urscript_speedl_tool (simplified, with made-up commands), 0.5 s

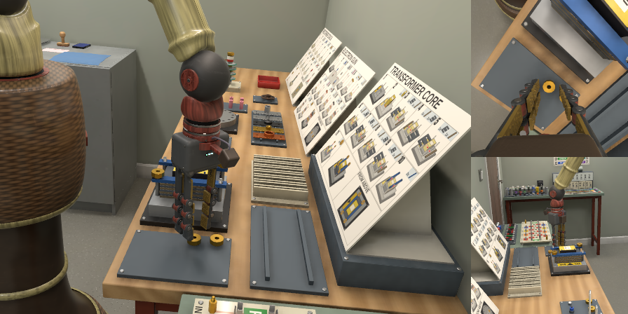R -36 450 694, -1 100 0, 75 1 66, 37. Base. Camera 498, 4 41 91, 100 -9 0

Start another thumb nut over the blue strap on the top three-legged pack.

speedl(in_tool([-0.001, 0.000, 0.026, 0.00, 0.00, -0.01]), a=5)
rq_move(183)
set_base([0.000, 0.000, 0.000])
